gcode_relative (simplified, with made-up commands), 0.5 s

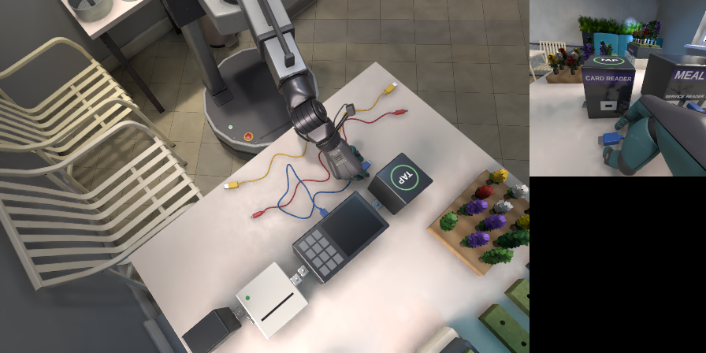R 753 -6 15, 14 53 -84, 97 -24 1, 16, tips 16 23 122, 15 72 123, 6 36 87, -8 32 78, -18 32 71. Base. Camera 953 -325 906, -34 8 -94, 49 87 -10

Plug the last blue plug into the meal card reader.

G91 G1 X-0.1 Y0.5 Z0.5 A0.0 B0.0 C0.0 S6.4
M100 (thumb) 0.5 7.3 0.1
M100 (index) 0.5 -8.1 -0.8
